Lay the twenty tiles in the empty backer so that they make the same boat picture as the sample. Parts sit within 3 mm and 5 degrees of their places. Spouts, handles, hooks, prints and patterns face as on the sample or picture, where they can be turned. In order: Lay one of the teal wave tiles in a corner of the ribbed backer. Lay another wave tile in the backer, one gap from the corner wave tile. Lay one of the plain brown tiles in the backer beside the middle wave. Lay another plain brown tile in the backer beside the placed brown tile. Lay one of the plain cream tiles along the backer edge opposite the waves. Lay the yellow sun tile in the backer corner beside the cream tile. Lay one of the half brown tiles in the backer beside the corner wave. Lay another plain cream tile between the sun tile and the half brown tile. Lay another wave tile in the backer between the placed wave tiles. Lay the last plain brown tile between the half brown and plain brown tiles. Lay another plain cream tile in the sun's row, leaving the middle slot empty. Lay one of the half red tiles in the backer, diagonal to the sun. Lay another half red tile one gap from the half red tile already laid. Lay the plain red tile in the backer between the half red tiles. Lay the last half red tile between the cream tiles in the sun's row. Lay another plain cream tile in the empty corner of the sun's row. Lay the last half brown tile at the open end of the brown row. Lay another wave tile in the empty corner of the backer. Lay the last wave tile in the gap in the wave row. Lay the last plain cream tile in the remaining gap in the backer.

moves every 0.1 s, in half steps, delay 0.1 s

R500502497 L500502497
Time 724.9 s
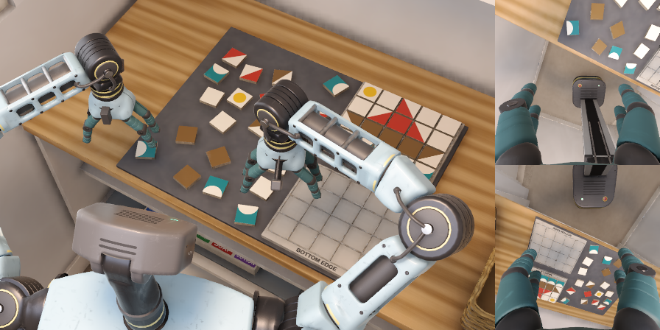C556 R503794434500600500401500512112t519434631i519566631m481566631r481434631e557742380 L425804471500600500599500488112t519566631i519434631m481434631r481566631e363760428

B500500497
B501501490
B502503480
B503504470
B505505460
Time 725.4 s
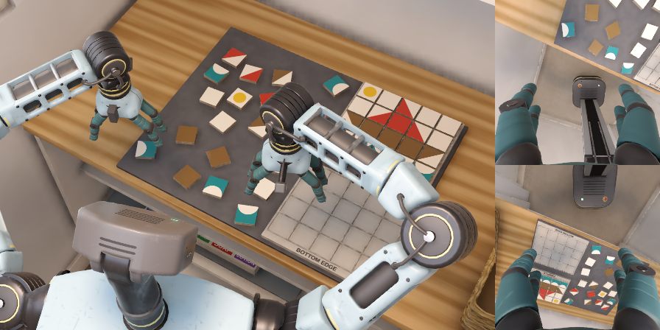C556 R506794433500600500401500515112t519434631i519566631m481566631r481434631e558742377 L428804472500600500599500485112t519566631i519434631m481434631r481566631e365761431

B506506451
B506507444
B507507437
B508508432
B508509427
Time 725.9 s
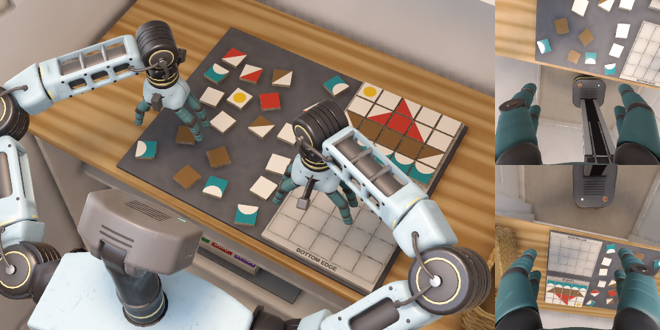C556 R518794424500600500406500534112t519434631i519566631m481566631r481434631e559742359 L450804478500600500594500466112t519566631i519434631m481434631r481566631e380761450

B508509424
L498500499 B509509422
B509509421
B509509421
B508509424
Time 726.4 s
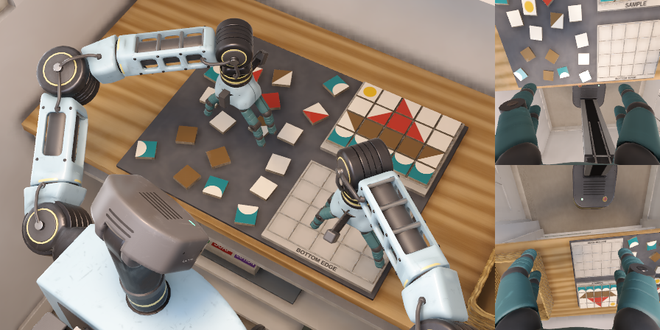C556 R534794406500600500420500560112t519434631i519566631m481566631r481434631e554742332 L484804478500600500580500440112t519566631i519434631m481434631r481566631e409760471

B508509427
B508508432
B507507438
B506506444
B505506452
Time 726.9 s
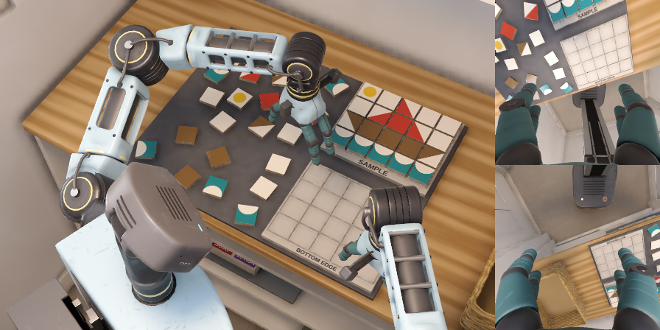C556 R543794385500600500441500580112t519434631i519566631m481566631r481434631e542742310 L516804467500600500559500420112t519566631i519434631m481434631r481566631e440760482

B504505461
B503504470
R497500500 B502503479
B501501490
hold
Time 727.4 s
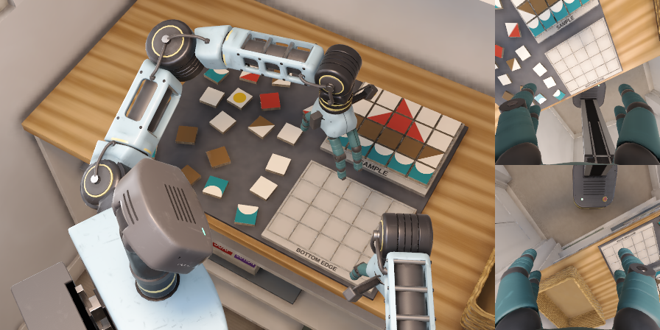C556 R545794375500600500451500587112t519434631i519566631m481566631r481434631e534742300 L529804460500600500549500413112t519566631i519434631m481434631r481566631e457760485

hold
hold
hold
L492504501500504500500t500493500i500507500m500507500r500493500
L484510500500510500500t500488500i500512500m500512500r500488500
L467520501500518500500t500488500i500512500m500512500r500488500
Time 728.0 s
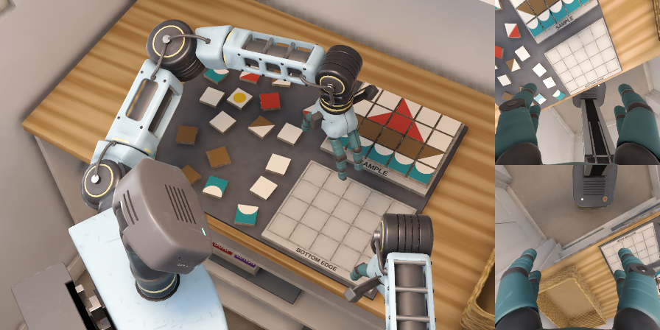C556 R545794375500600500451500587112t519434631i519566631m481566631r481434631e534742299 L528804460500600500549500413112t519564631i519435631m481435631r481565631e457761485

L449532501500526500500t500489500i500511500m500511500r500489500
L428548503500530500500t500489500i500511500m500511500r500489500
L411564505500532500500t500489500i500511500m500511500r500489500
L398582507500532500500t500489500i500511500m500511500r500489500
L391596506499532502500t500490500i500511500m500511500r500489500
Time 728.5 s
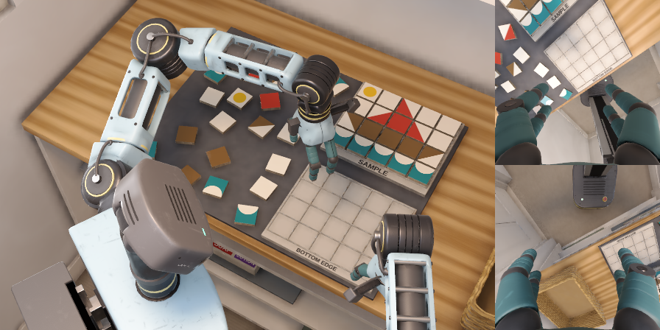C556 R545794375500600500451500587112t519434631i519566631m481566631r481434631e534742299 L517811461500600500532500405076t519545631i519453631m481453631r481547631e447765490

L390606505499532502500t500496500i500504500m500504500r500496500
L395614504499532502500t500496500i500504500m500504500r500496500
L404622504499532502500t500499500
L415628503500532503500t500494499i500509499m500509499r500491499e424550502
L433626500502534501500t500498499i500503499m500503499r500497499e442542500
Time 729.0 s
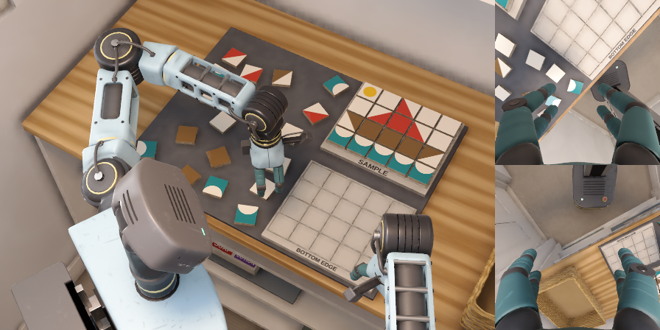C556 R545794375500600500451500587112t519434631i519566631m481566631r481434631e534742299 L497831462500600500511500401059t519536631i519462631m481462631r481538631e426778495

L450618499500532500500t500493499i500511499m500511499r500489499e463532497
L469600499500530500500t500502500i500499500m500499500r500501500
L483580498500526500500
L491558498500518500500
L496542499500510500500i500497500m500497500
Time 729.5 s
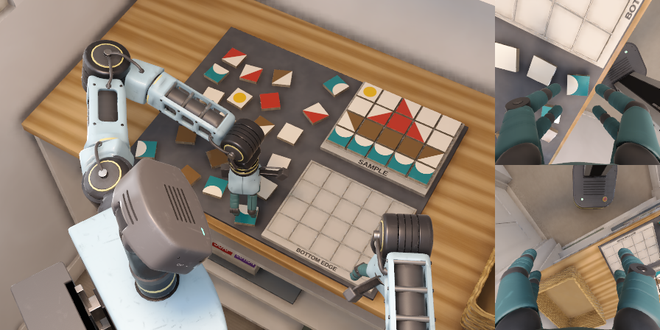C556 R545794375500600500451500587112t519434631i519566631m481566631r481434631e534742299 L485858463500600500486500401049t519533631i519468631m481468631r481532631e419785495

L498526499
L498518499r500501500
hold
hold
hold
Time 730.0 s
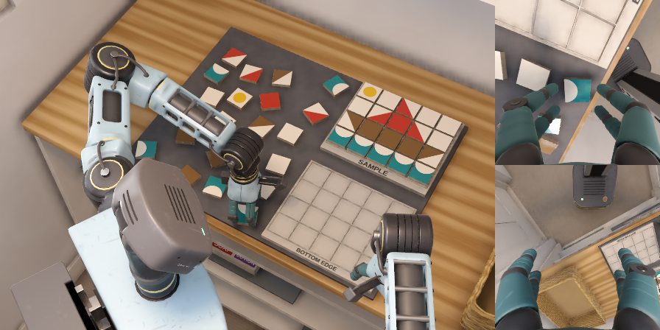C556 R545794375500600500451500587112t519434631i519566631m481566631r481434631e534742299 L485864463500600500481500402053t519535631i519465631m481465631r481535631e420786495

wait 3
L498502499
hold
hold
L498504499
L498508499
L498512499
L498516496
L498516496
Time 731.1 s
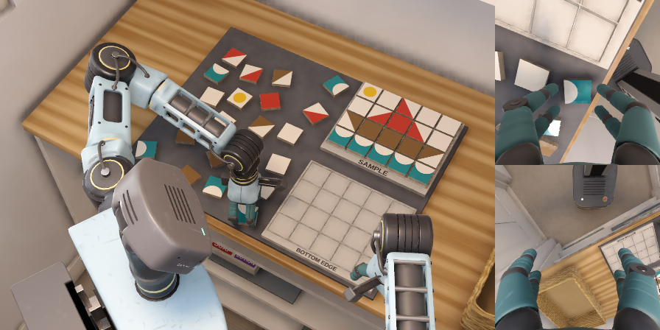C556 R545794375500600500451500587112t519434631i519566631m481566631r481434631e534742299 L485865463500600500481500402053t519535631i519465631m481465631r481535631e420787495

L500516497
L498514499
L498516499
L498514499
L498514499
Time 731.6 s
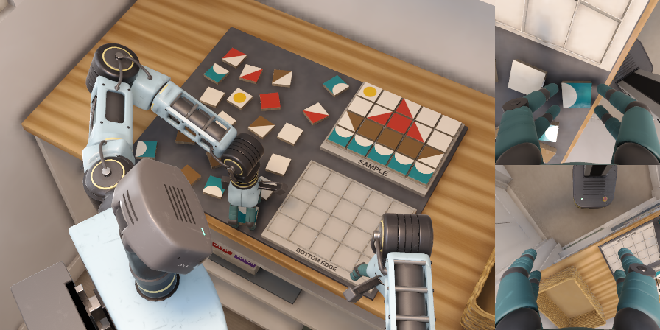C556 R545794375500600500451500587112t519434631i519566631m481566631r481434631e534742299 L485869462500600500481500402053t519535631i519465631m481465631r481535631e421787496

L498512499
L498510499
L498508499
L498506499
L498506499
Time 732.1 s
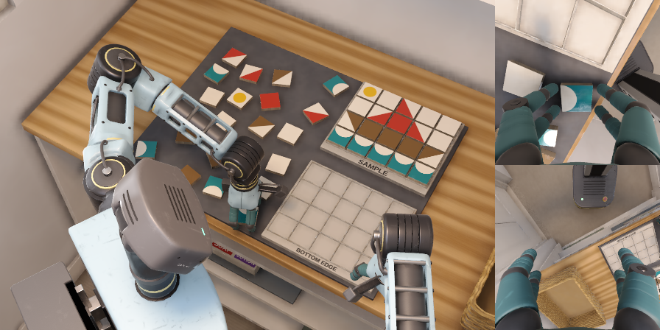C556 R545794375500600500451500587112t519434631i519566631m481566631r481434631e534742299 L485871462500600500481500402053t519535631i519465631m481465631r481535631e422788496

hold
L498506499
hold
L498506499
L498506499
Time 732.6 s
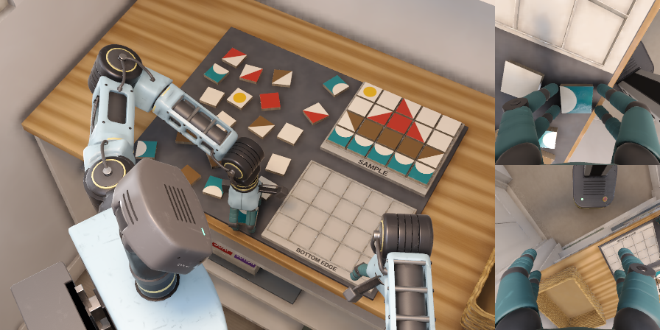C556 R545794375500600500451500587112t519434631i519566631m481566631r481434631e534742299 L485871462500600500481500402053t519535631i519465631m481465631r481535631e422788496

L498506499
L498508499
L500502500
hold
Lt500501501
Li500500501
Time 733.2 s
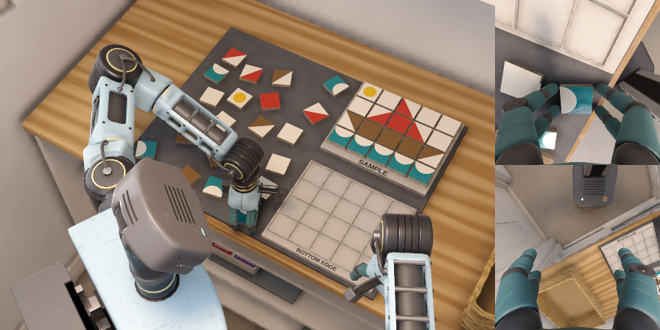C556 R545794375500600500451500587112t519434631i519566631m481566631r481434631e534742299 L485872462500600500481500402054t519535631i519465631m481465631r481535631e422788496

L498502499
hold
Lt500495500i500505500m500505500r500495500
L498504499
L500504500m500505500r500495500
Lt500495499i500505499m500505500r500495500
L500500500t500494499i500505499m500505500r500495500
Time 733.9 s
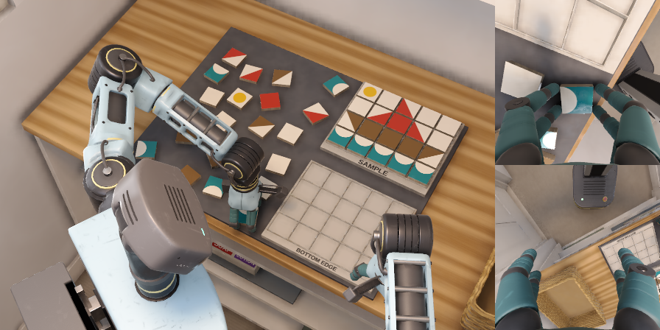C556 R545794375500600500451500587112t519434631i519566631m481566631r481434631e534742299 L485871462500600500481500402049t518532632i519467631m481469631r481531631e422788496

L498494499t500495500i500505500m500499500r500501500
L498480499t500499500i500503500m500503500r500497500
L503464497t500494499i500510498m500512498r500489498
L518450492500502500500t500489497i500518496m500520495r500481495
L544446480500508500500t500487497i500521495m500522494r500479494
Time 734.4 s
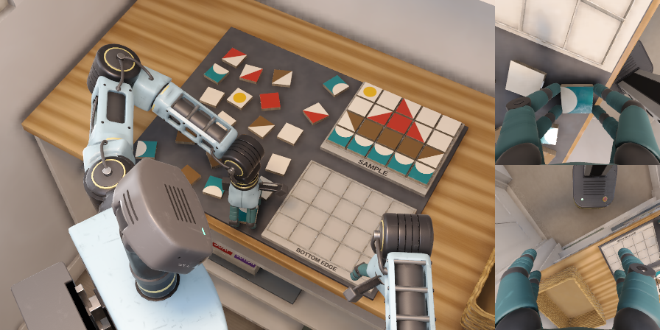C556 R545794375500600500451500587112t519434631i519566631m481566631r481434631e534742299 L485869462500600500481500402044t518529631i519469631m481470631r481529631e421788496

L568454471500518500500t500487497i500520495m500521494
L584470465500532500500
L584490465500540500500
L570504468500546500500t500488497
L549516477500540497500
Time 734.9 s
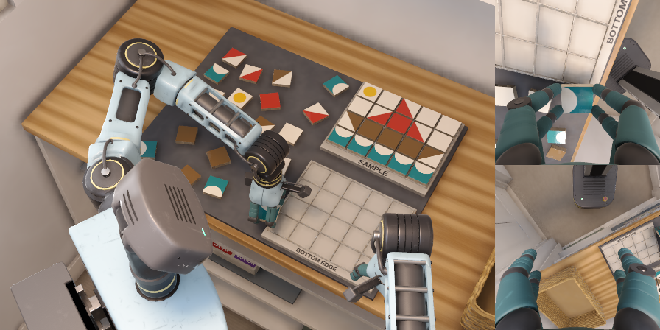C556 R545794375500600500451500587112t519434631i519566631m481566631r481434631e534742299 L499860457499600500466500406041t518528631i519470631m481471631r481529631e437785496

L525522487500530497500e532498494
L510522495
L501518498
L498512499
hold
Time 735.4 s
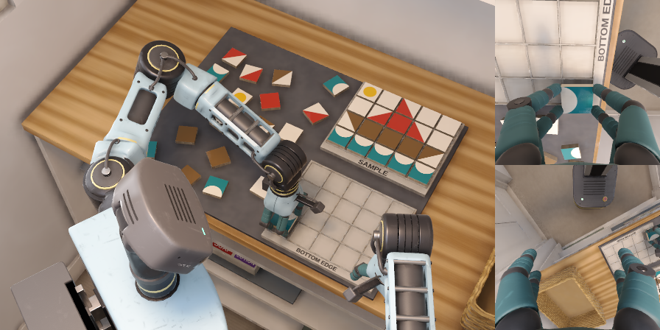C556 R545794375500600500451500587112t519434631i519566631m481566631r481434631e534742299 L505864454500600500448500415041t518528631i519470631m481471631r481529631e445785494

hold
hold
L497510500500502500500
L497516500
L497520500500502500500
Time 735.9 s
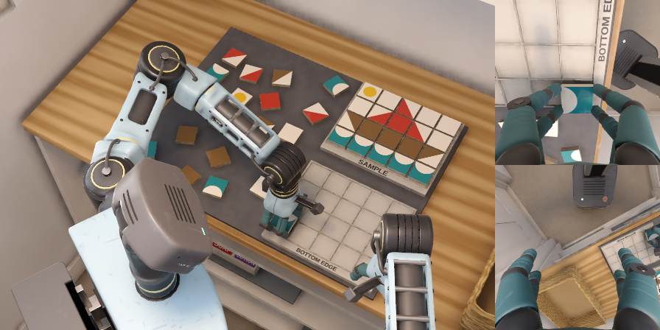C556 R545794375500600500451500587112t519434631i519566631m481566631r481434631e534742299 L505865454500600500448500415041t518528631i519470631m481471631r481529631e445785494

L498518499
L498514499
L498510499t500491498i500515497m500516496r500485496
Lt500497499i500505499m500505499r500495499
L498504499t500501500i500499500m500499500r500501500
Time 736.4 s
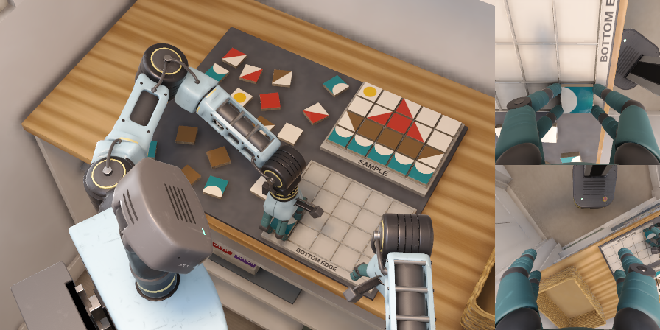C556 R545794375500600500451500587112t519434631i519566631m481566631r481434631e534742299 L505868454500600500447500415042t518528631i519470631m481471631r481529631e446786494

Lt500503500i500497500m500497500r500503500
Lt500505500i500495500m500495500r500505500
Lt500506500i500495500m500495500r500505500
Lt500504500
Li500498500m500498500r500502500
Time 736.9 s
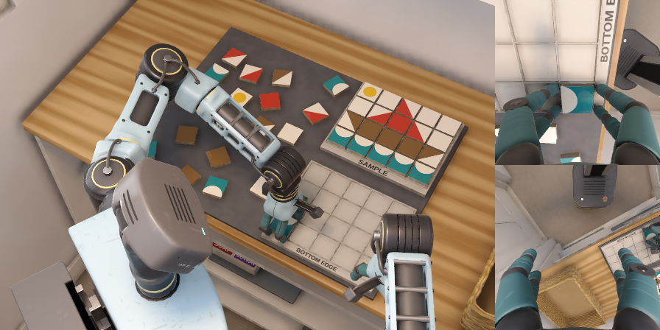C556 R545794375500600500451500587112t519434631i519566631m481566631r481434631e534742299 L505868454500600500447500415051t518533631i519466631m481466631r481533631e446787494

hold
L498500499
L498498499i500501500
L498492499
L496484502
L484474510
L467466522500496500500
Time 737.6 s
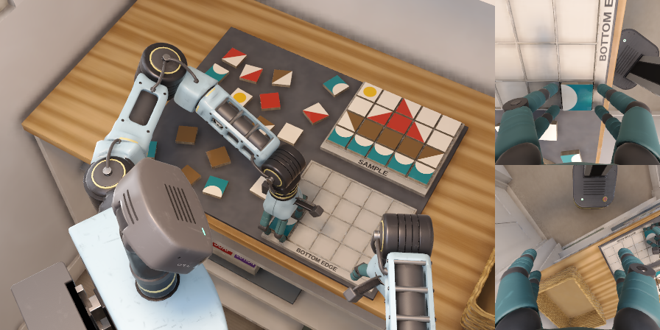C556 R545794375500600500451500587112t519434631i519566631m481566631r481434631e534742299 L505866454500600500447500415054t518535631i519465631m481465631r481535631e445786494

L440468541500492500500
L413476560500488500500
L390486577500486500500
L376496588502484501500
L377502586502484501500
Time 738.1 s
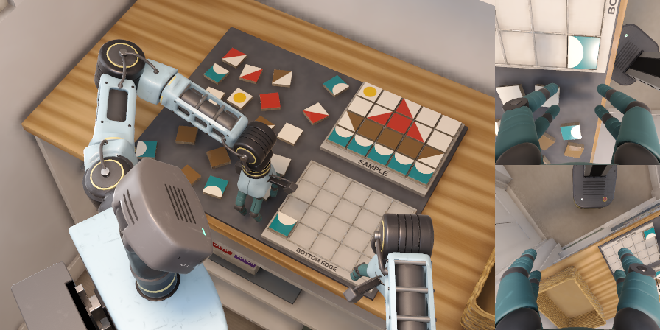C556 R545794375500600500451500587112t519434631i519566631m481566631r481434631e534742299 L489861466501600500453500412054t518535631i519465631m481465631r481535631e425785496

L388508577500484503500
L408514563500486503500
L428518549500488503500
L454524531502492501500
L477528514502494501500
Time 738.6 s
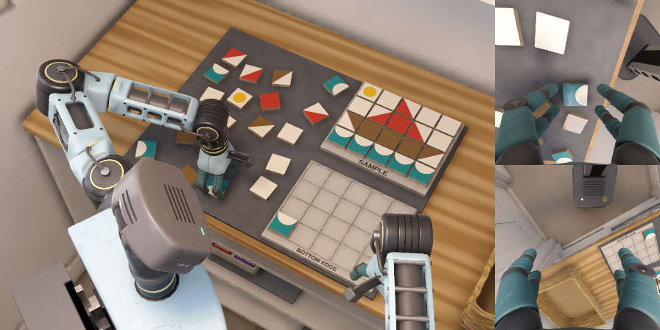C556 R545794375500600500451500587112t519434631i519566631m481566631r481434631e534742299 L468863480500600499463499407054t518535631i519465631m481465631r481535631e396789487

L492524503
L497518500
hold
hold
hold
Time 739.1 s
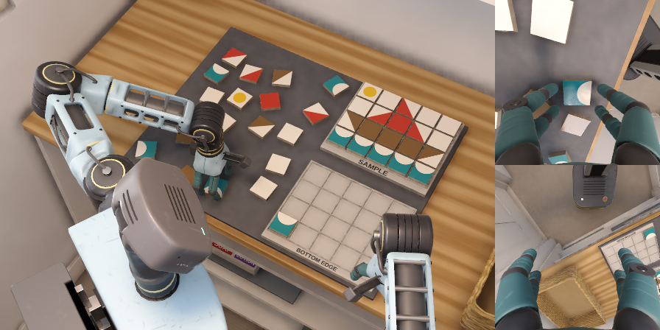C556 R545794375500600500451500587112t519434631i519566631m481566631r481434631e534742299 L467866482500600500464500407054t518535631i519465631m481465631r481535631e394789486

hold
L501516498
L501526498500502500500
L501530498
L501524498
L498518499
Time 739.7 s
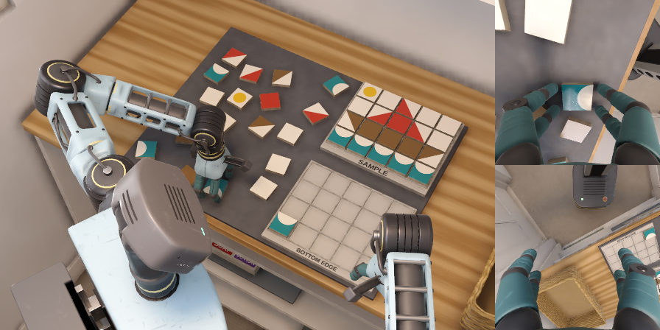C556 R545794375500600500451500587112t519434631i519566631m481566631r481434631e534742299 L467870482500600500464500407054t518535631i519465631m481465631r481535631e396789487

Lt500495500i500505500m500505500r500495500
L498506499
Lt500495500i500505500m500505500r500495500
Lt500495500i500505500m500505500r500495500
Lt500495500i500505500m500505500r500495500
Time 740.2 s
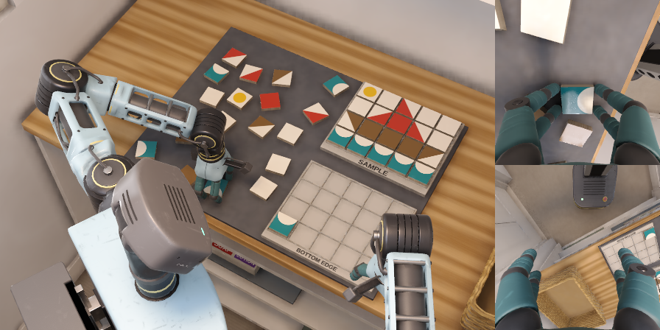C556 R545794375500600500451500587112t519434631i519566631m481566631r481434631e534742299 L467872482500600500464500407047t518530631i519468631m481468631r481532631e396789488

Lt500500501i500501500m500505500r500495500
Lt500499500i500502500m500502500r500498500
Lt500495499i500510498m500509498r500491498
Lt500489497i500518496m500517496r500484496
Lt500486496i500522494m500522494r500480494
hold
Lt500488497
L498500499
L498494499
L500486497500498500500
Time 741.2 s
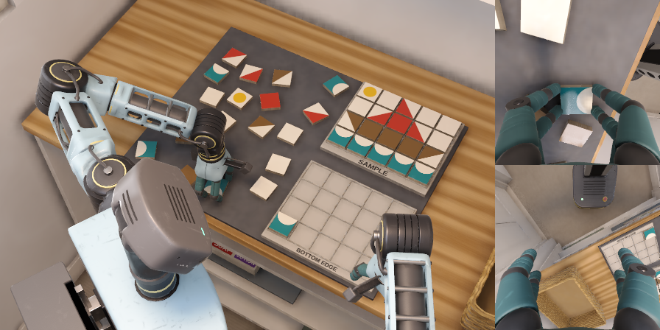C556 R545794375500600500451500587112t519434631i519566631m481566631r481434631e534742299 L467872482500600500464500407041t519527630i519469631m481470631r481528631e396789488

L504470495500482500500
L513456488500460500500
L536448473500424500500
L561448458500394500500
L587456440500374500500
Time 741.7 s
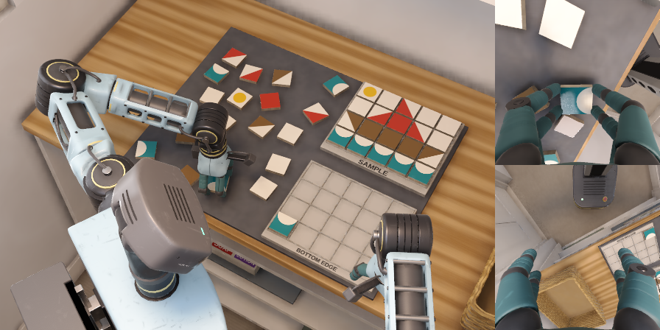C556 R545794375500600500451500587112t519434631i519566631m481566631r481434631e534742299 L468866481500600500478500403041t519527630i519469631m481470631r481528631e397789488

Re498500499 L603466428500366500500e628476542
L611476422500364500500e647472535
L614484421500362500500e654468521
L615490417501362498500
L616496416500362497500
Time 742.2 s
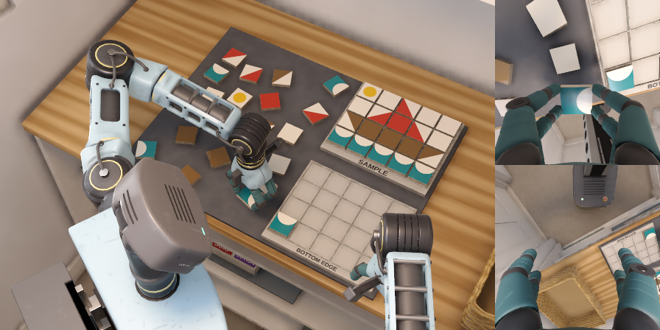C556 R545794375500600500451500587112t519434631i519566631m481566631r481434631e534742299 L488858467499600500565500424041t519527630i519469631m481470631r481528631e424784496

L616502416500362497500
L615506417500362497500
L607512423500362497500e627502455
L596516433500366497500
L574522445500376497500
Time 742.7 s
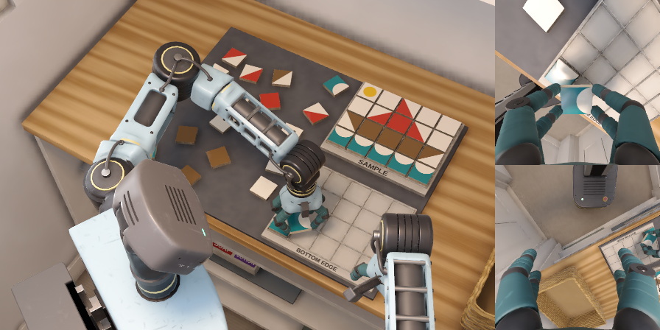C556 R545794375500600500451500587112t519434631i519566631m481566631r481434631e533742299 L516857449499600501597501526041t519527630i519469631m481470631r481528631e456783490

L554526460500394497500
L531528477500422497500
L514528491500452497500
L504522498498476499500
L499516502
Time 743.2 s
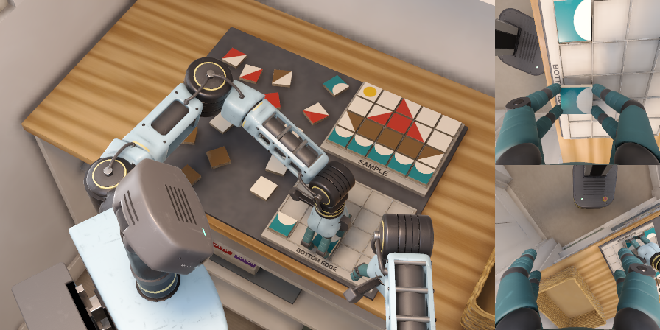C556 R545794375500600500451500587112t519434631i519566631m481566631r481434631e533742299 L527862440499600501558500581041t519527630i519469631m481470631r481528631e468786483

L499510502
hold
hold
hold
L496508502501502498500
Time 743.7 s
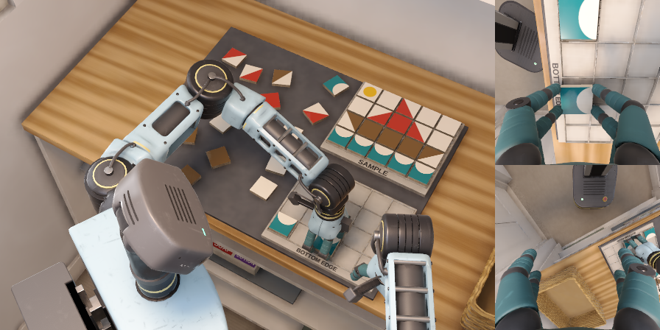C556 R545794375500600500451500587112t519434631i519566631m481566631r481434631e533742299 L527864440500600500552500585041t519527630i519469631m481470631r481528631e468787483

L495516506
L495520506500502500500
L496520505
hold
L497510500t500491498i500516497m500515497r500486497
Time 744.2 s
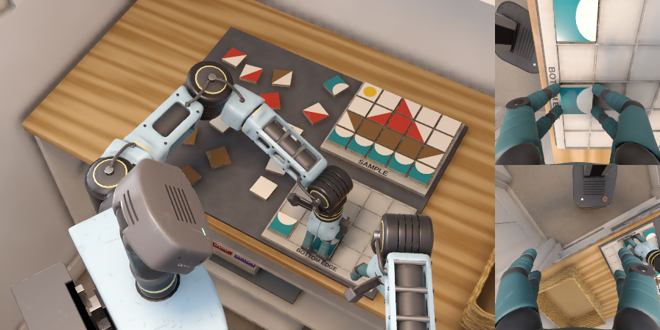C556 R545794375500600500451500587112t519434631i519566631m481566631r481434631e533742299 L527867441500600500553500585041t519527630i519469631m481470631r481528631e468788484

Lt500497499i500505499m500505499r500495499
L498504499t500501500i500499500m500499500r500501500
Lt500503500i500497500m500497500r500503500
Lt500505500i500495500m500495500r500505500
Lt500507500i500495500m500495500r500506500
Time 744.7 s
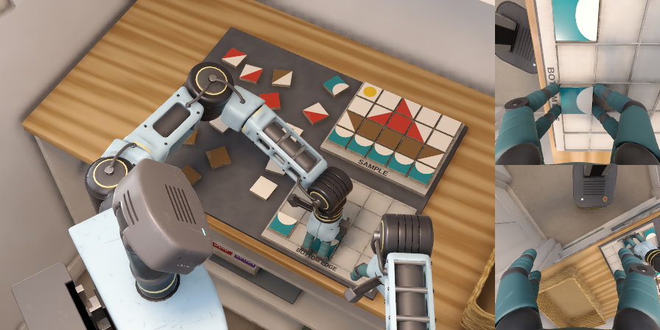C556 R545794375500600500451500587112t519434631i519566631m481566631r481434631e534742299 L527868441500600500553500585046t518530630i519467631m481468631r481530631e468789484

Li500498500r500504500
Lt500502500m500499500
Li500501500
Lm500501500
L497498500
L497492500
L497484500
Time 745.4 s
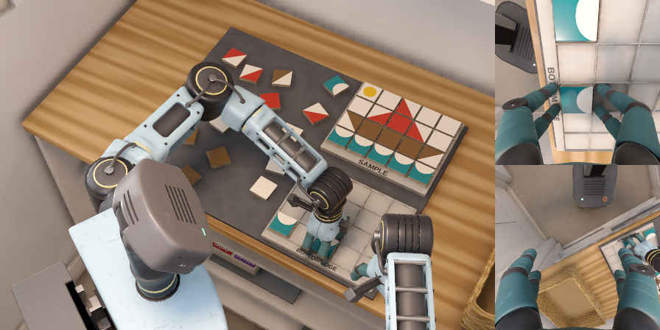C556 R545794375500600500451500587112t519434631i519566631m481566631r481434631e534742299 L527868441500600500553500585054t518535631i519464631m481465631r481535631e468789484

L489474506
L473466516
L447468531500502500500
L422472546500504500500
L399480561500506500500e393482547
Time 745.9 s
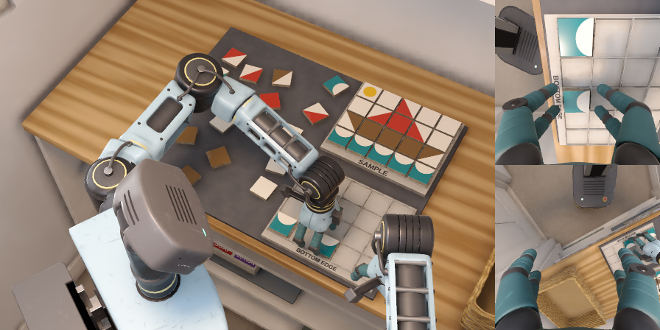C556 R545794375500600500451500587112t519434631i519566631m481566631r481434631e533742299 L523863444500600500554500584054t518535631i519464631m481465631r481535631e463786487

L383486570500506500500e371486544
L376492575499508502500e354492537
L373494575500508503500e346500525
L373498575500510503500
L373500575500510503500
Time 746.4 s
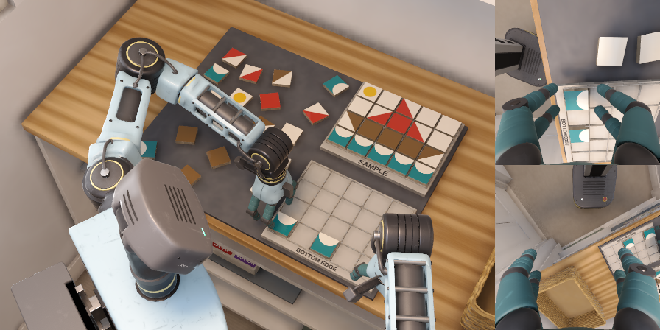C556 R545794375500600500451500587112t519434631i519566631m481566631r481434631e533742299 L499859459501600500558500582054t518535631i519464631m481465631r481535631e435784496

L372504577502510501500
L372504577502508501500
L370508575502508501500e339528431
L372510574500508503500e354532418
L381514569500510503500
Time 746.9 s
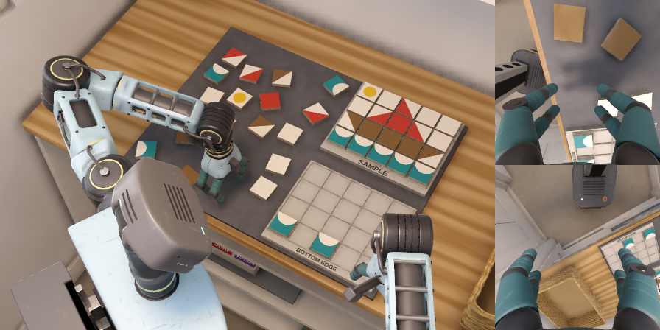C556 R545794375500600500451500587112t519434631i519566631m481566631r481434631e534742299 L470859477501600500564500577054t518535631i519464631m481465631r481535631e399788489

L395516560500510503500
L415520548502508501500
L436524537502506501500
L461528524502504501500
L482528511502504501500
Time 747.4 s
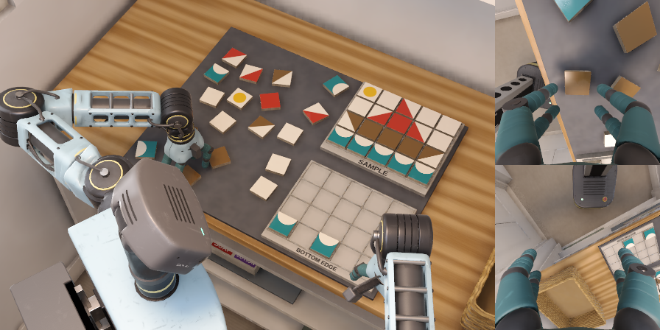C556 R545794375500600500451500587112t519434631i519566631m481566631r481434631e534742299 L452862488501600499568500573054t518535631i519464631m481465631r481535631e378792473

L495524503
L498516499
hold
L498504499
hold
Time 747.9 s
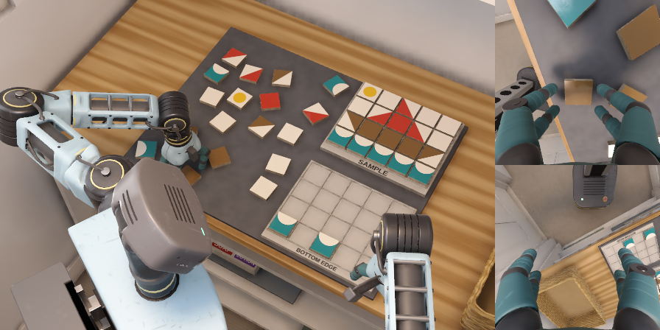C556 R545794375500600500451500587112t519434631i519566631m481566631r481434631e534742299 L450866489500600500569500572054t518535631i519464631m481465631r481535631e378791473

hold
L502514501
L502526504500502500500
L500530503
L500526500
L500518500
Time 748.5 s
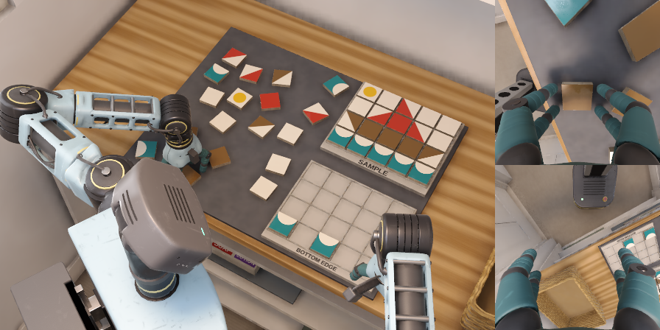C556 R545794375500600500451500587112t519434631i519566631m481566631r481434631e534742299 L450870490500600500570500572054t518535631i519464631m481465631r481535631e379791474

Lt500495500i500505500m500505500r500495500
L500506500
Lt500495500m500505500
L500504500t500496500i500505500m500505500r500495500
Lt500496500
